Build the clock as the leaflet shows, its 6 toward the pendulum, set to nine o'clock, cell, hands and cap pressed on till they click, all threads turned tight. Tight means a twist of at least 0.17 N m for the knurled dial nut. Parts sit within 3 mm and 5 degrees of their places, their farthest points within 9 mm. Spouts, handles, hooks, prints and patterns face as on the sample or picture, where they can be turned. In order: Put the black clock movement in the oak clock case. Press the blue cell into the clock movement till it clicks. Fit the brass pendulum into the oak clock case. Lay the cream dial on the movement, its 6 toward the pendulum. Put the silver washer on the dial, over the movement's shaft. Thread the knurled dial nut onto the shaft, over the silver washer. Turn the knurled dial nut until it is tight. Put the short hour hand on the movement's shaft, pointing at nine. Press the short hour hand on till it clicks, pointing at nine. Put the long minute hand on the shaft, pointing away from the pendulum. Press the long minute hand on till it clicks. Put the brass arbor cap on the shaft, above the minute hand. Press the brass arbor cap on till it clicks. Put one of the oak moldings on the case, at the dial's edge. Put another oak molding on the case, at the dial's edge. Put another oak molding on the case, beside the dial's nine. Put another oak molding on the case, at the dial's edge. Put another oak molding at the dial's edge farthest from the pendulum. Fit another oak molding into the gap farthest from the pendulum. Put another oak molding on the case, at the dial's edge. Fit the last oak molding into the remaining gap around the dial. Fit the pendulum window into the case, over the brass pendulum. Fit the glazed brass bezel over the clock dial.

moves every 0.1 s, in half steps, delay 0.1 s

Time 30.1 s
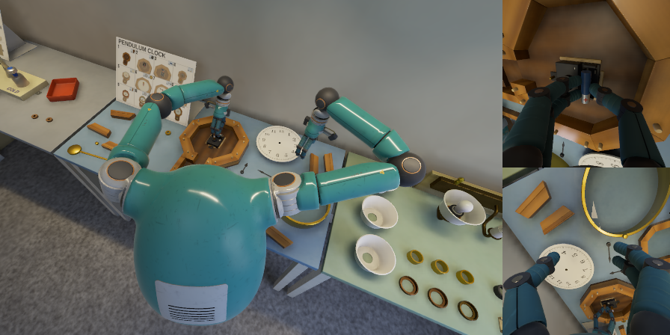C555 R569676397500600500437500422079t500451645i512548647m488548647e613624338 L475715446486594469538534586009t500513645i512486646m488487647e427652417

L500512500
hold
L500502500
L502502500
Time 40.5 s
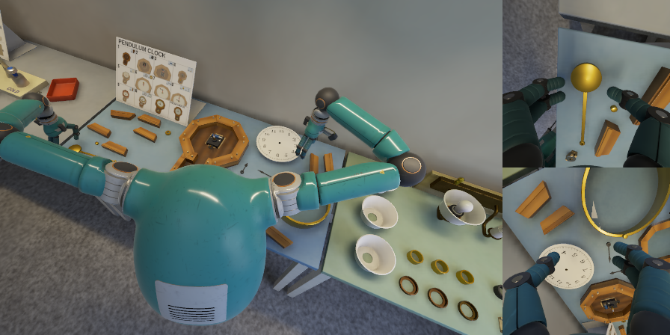C555 R569676397500600500437500422079t500451645i512548647m488548647e613624338 L315716419500600500528500596059t500538637i512463638m488462638e342633354

hold
L500498502
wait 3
L498514500
L496526499500502500500
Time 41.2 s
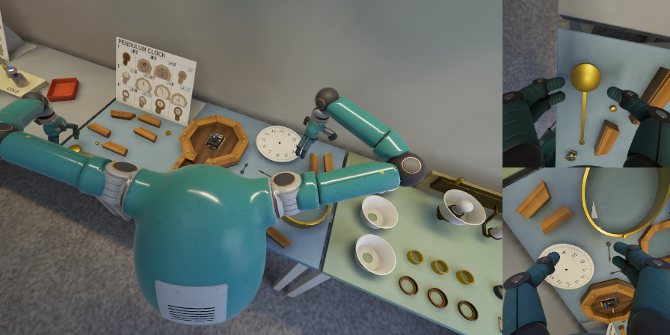C555 R569676397500600500437500422079t500451645i512548647m488548647e613624338 L315716419500600500528500596059t500538637i512463638m488462638e342633354

L498528500
L498524502
L498522500
L500522500
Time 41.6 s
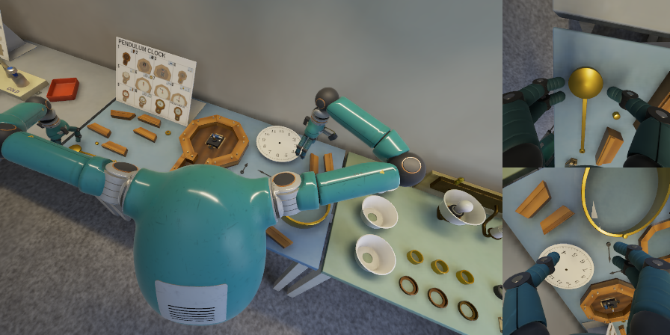C555 R569676397500600500437500422079t500451645i512548647m488548647e613624338 L314722419500600500529500596059t500538637i512463638m488462638e342635356

L500520500
L500518500t500498498i500504494m500504494
L500512500t500495493i500504493m500505493
L498512498i500504494m500505494
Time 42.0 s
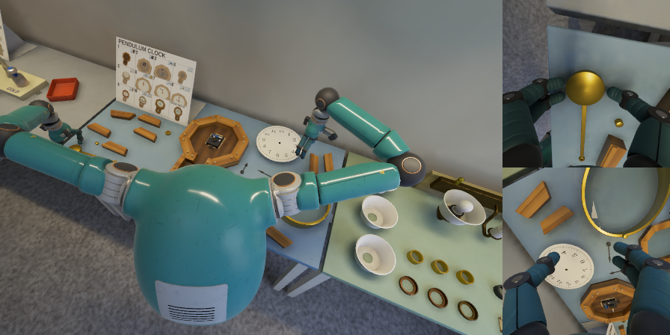C555 R569676397500600500437500422079t500451645i512548647m488548647e613624338 L314725419500600500529500596057t500538636i512464637m488463637e342636357

L498512498i500504497m500505497
L500508500t500500502i500501500m500501500
L500508500500502500500t500495504i500505499m500505499
L500510498t500487502i500510498m500509498
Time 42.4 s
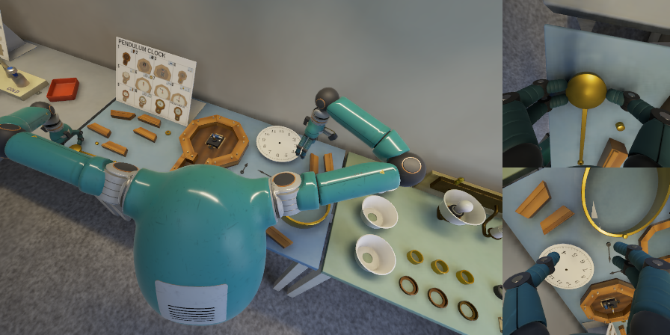C555 R569676397500600500437500422079t500451645i512548647m488548647e613624338 L314726419500600500529500596050t500535630i512468631m488468631e342637357

L501512496498500500500t500482498i500514496m500514496
Lt500482497m500513496
Lt500482493i500515494m500516494
L499512494t500482491
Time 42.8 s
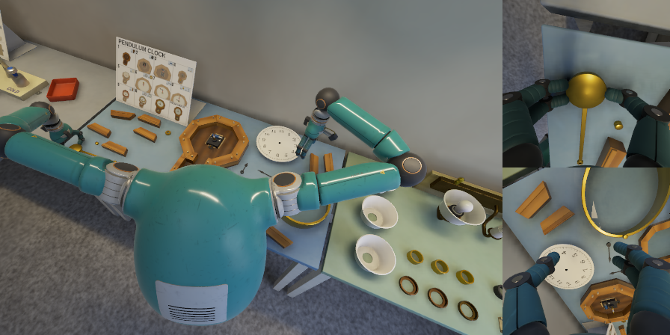C555 R569676397500600500437500422079t500451645i512548647m488548647e613624338 L315726420500600502529498596047t500534632i512470631m488469631e342637357

hold
L499504496m500515494
L499496496
L500490498
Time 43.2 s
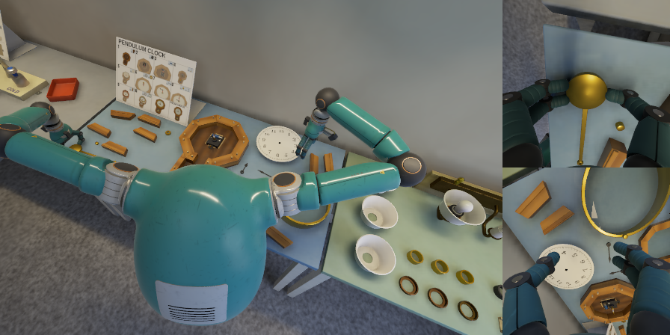C555 R569676397500600500437500422079t500451645i512548647m488548647e613624338 L314726419500600501529500596047t500534631i512470631m488470631e342637357

L500482500
L500478500
L500476500
L500464502
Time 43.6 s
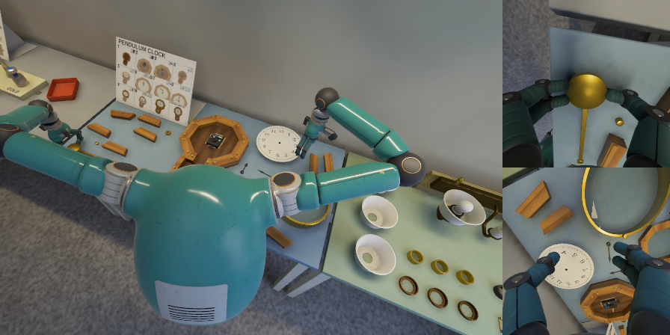C555 R569676397500600500437500422079t500451645i512548647m488548647e613624338 L314723419500600500529500596047t500534631i512470631m488470631e342635356

L500450500
L500434500
L500424500
L500426500
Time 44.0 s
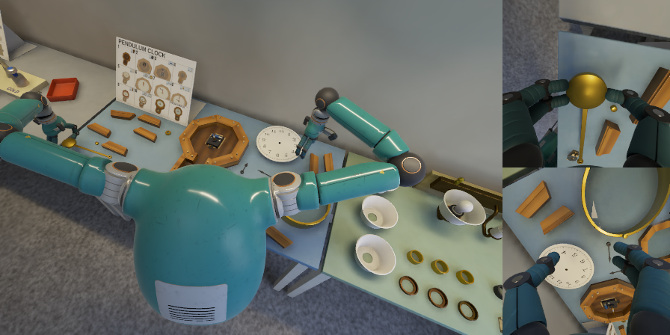C555 R569676397500600500437500422079t500451645i512548647m488548647e613624338 L314713419500600500529500596047t500534631i512470631m488470631e342632353

L500434500
L500452500
L500468500
L500484500
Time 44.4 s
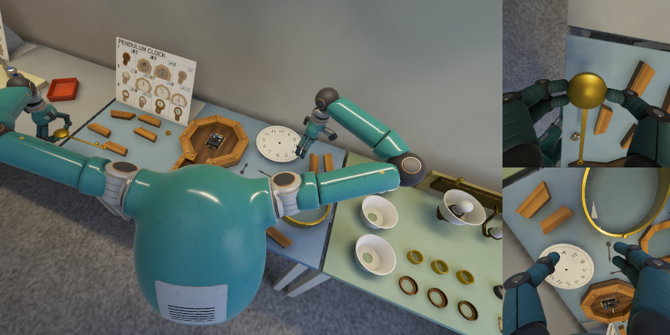C555 R569676397500600500437500422079t500451645i512548647m488548647e613624338 L314698419500600500529500596047t500534631i512470631m488470631e342629351

hold
hold
hold
B496499500
B484497500
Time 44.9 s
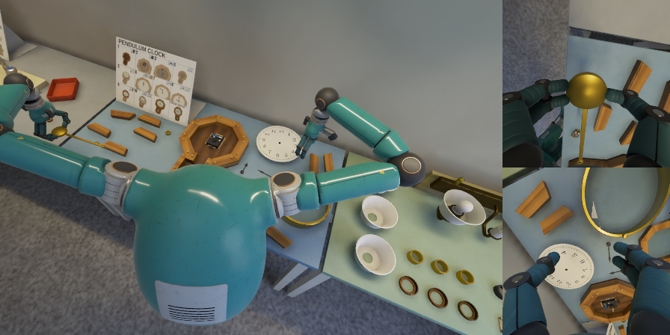C555 R569676397500600500437500422079t500451645i512548647m488548647e613624338 L314697419500600500529500596047t500534631i512470631m488470631e342629351

B469494500
B456491499
B448489499
B448489500
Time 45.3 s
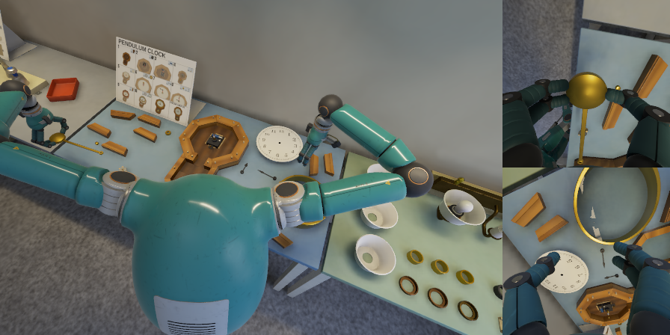C555 R570676386500600500437500422079t500451645i512548647m488548647e615624326 L316697408500600500530500596047t500534631i512470631m488470631e344629339

B454491500
B466493500
B481496500
hold
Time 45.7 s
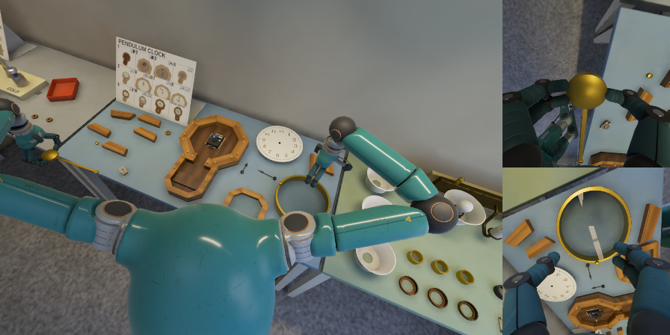C555 R574675363500600501437501422079t500451645i512548647m488548647e618624304 L320696385500600501530500596047t500534631i512470631m488470631e348629317

hold
hold
hold
hold
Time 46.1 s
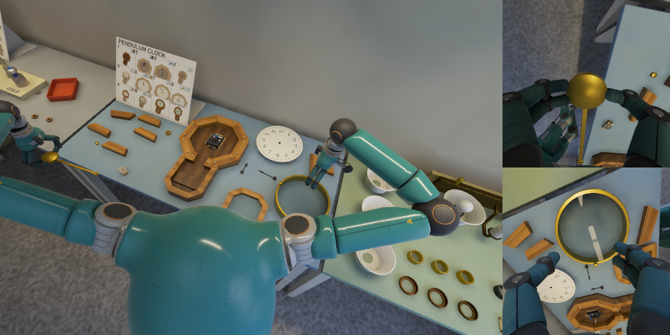C555 R574676364500600500437500422080t500451645i512548647m488548647e618624304 L320697387500600500530500596047t500534631i512470631m488470631e348629318

hold
hold
L512500500500496500500
L527500499500492500500
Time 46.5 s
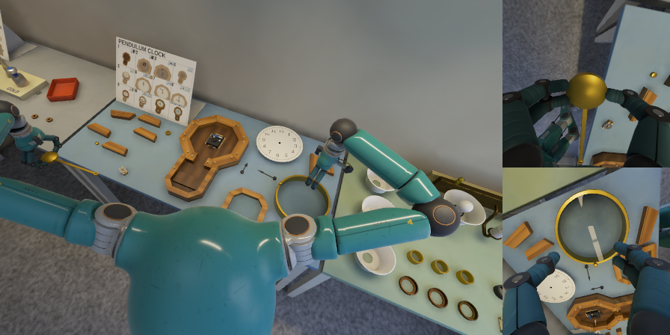C555 R574676364500600500437500422080t500451645i512548647m488548647e618624304 L320697386500600500529500596047t500534631i512470631m488470631e348628317

L545502498500486500500
L559504498500480500500
L574506496500474500500
L582506498500472498500
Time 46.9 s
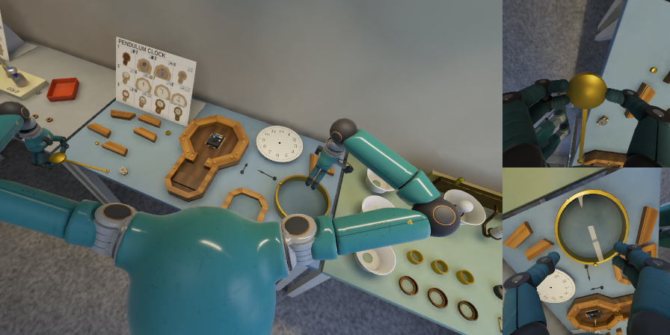C555 R574676363500600500437500422080t500451645i512548647m488548647e618624304 L329697386499600500520500598047t500534631i512470631m488470631e348627315

L586504497500472498500
L586504497500472500500
L586504497500470500500
L586506497500470498500
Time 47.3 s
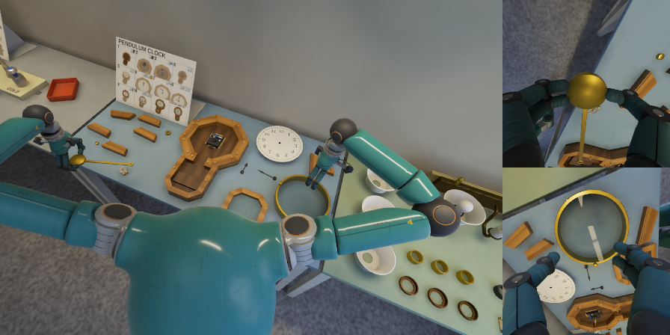C555 R574676363500600500437500422080t500451645i512548647m488548647e618624304 L350699385499600500496500600047t500534631i512470631m488470631e348624312

L587506499500472498500
L585506499500472498500
L586506497500470498500
L586506497500470498500
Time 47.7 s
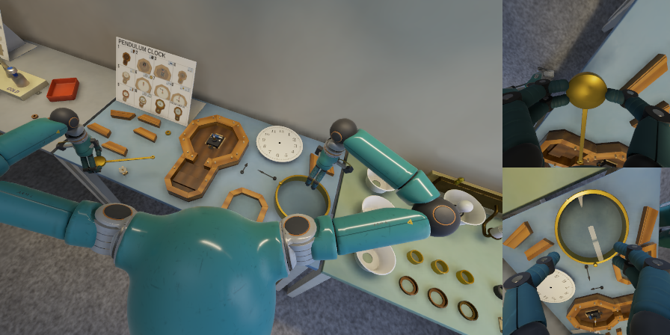C555 R574676363500600500437500422080t500451645i512548647m488548647e618624304 L366700384500600500477500597047t500534631i512470631m488470631e348625314

L588506497500472500500
L587504499500472500500
L587504499500470498500
L588506497500470498500
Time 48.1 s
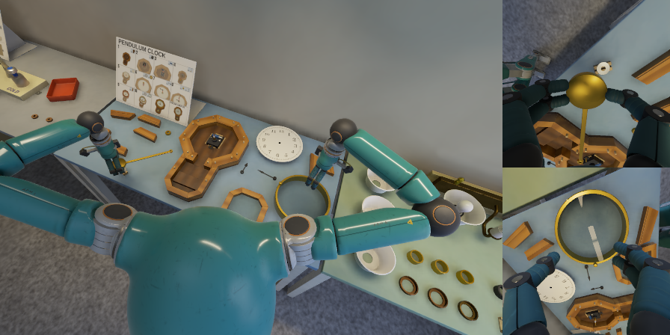C555 R574676363500600500437500422080t500451645i512548647m488548647e618624304 L385701384499600500457500590047t500534631i512470631m488470631e348629321

L586506497498470498500e513522555
L588506497500470498500e518520560
L588504497500472498500e523526565
L586506497500472498500
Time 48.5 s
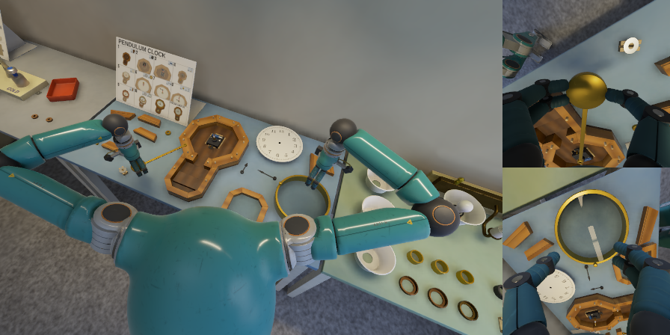C555 R574676364500600500437500422080t500451645i512548647m488548647e618624304 L407703383500600500436500577047t500534631i512470631m488470631e352636336

L586506497500470500500
L588506497500470500500
L588506497500472498500t500481492i500514496m500514495
L586506497500472498500
